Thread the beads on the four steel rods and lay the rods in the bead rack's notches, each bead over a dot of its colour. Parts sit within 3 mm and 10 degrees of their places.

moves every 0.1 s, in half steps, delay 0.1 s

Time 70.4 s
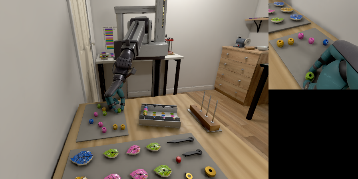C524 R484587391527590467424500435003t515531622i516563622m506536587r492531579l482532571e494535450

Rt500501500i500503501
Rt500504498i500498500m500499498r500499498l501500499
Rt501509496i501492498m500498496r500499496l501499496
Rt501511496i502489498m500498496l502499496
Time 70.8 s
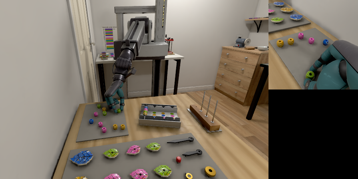C524 R484587391527590467424500435001t516534622i516565623m506536587r492531578l482532570e494535450

R499490498m501498496r500499496l502499496
R501470497i501490498m501498496r500499496l501499496
R514452498504502498500t501510497i501489497m500499496r500499496l501499496
R538444497505504496500t501511497i501488497m500499496r500499496l501499496
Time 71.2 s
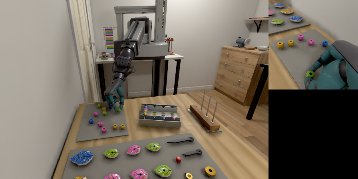C524 R484584390527590467424500435000t516536621i516564622m507533581r492530574l483531565e495533450

R560446494507508495500m500499496r500499496l501500496
R580452494508510494500i502489498m500499496r500499496
R593458493508514494500m500499496r500499496l500500498
R596464491507516497500m500499496r500499496l500500498
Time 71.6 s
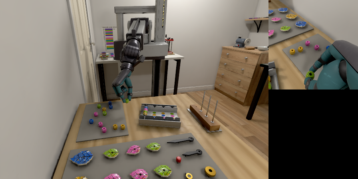C524 R497573390529591470420505440000t516536622i516563622m507532576r492529569l484530560e505522448

R599468492506516499500
R597468493504518500500m500500497r500500497l500501499
R599470492502518499500
R600472494501518502500
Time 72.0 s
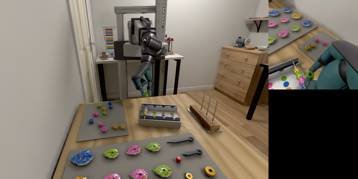C524 R519565389525592470413508452000t516536622i516563622m507531572r492528566l483531557e526514445

R600474494499520503500m500501498r500501498
R602474493497520503500
R602478493497520503500
R602480493494520502500
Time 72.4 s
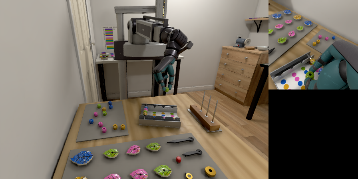C524 R541559387518592466406506466000t516536622i516562622m507532570r492529565l483531556e549510441

R600484494494520502500
R596488496494518502500t502513495i501490498r499500498
R585490496494514502500
R570494496496512502500
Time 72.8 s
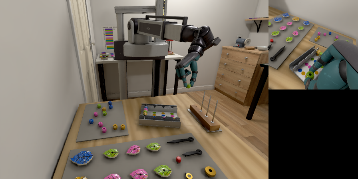C524 R563555386510591459402502480000t516536622i516563622m507533570r492529564l483531556e573509437

R552496495498510501500
R535498496
R518500497500502500500
R506500499
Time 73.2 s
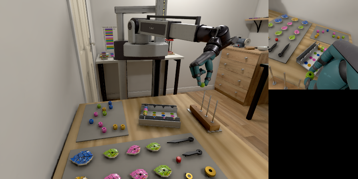C524 R576554386506590457401500488000t516536622i516563622m507533570r492529564l483531556e586509435

R500500500502500499500
hold
hold
hold
